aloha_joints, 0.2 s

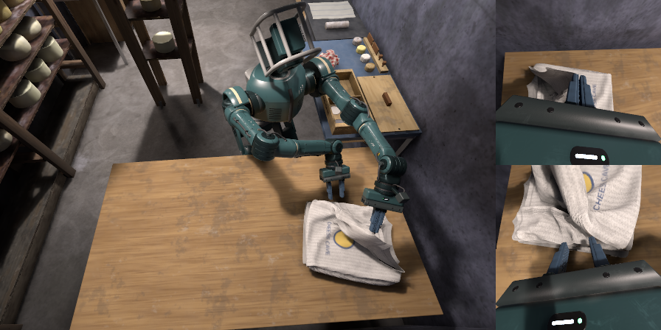R joints 109 5 -113 94 -116 80 111, 546 -3 92, 68 -19 -71, -28 -96 0, 39. L joints 100 -9 -63 16 -97 59 -18, 736 -47 250, 56 -50 -66, -66 -75 0, 2. Torso joints 276. Base. Camera 786 -506 1060, -48 21 -85, 45 89 -3
[1.739, -0.162, -1.108, 0.288, -1.694, 1.034, -0.322, 0.01, 1.905, 0.090, -1.980, 1.646, -2.029, 1.388, 1.936, 0.35, 0.276, 0.000, 0.000, 0.000]

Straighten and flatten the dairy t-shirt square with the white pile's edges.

[1.739, -0.161, -1.108, 0.290, -1.695, 1.034, -0.322, 0.00, 1.922, 0.187, -1.981, 1.739, -2.038, 1.346, 1.891, 0.27, 0.276, 0.000, 0.000, 0.000]
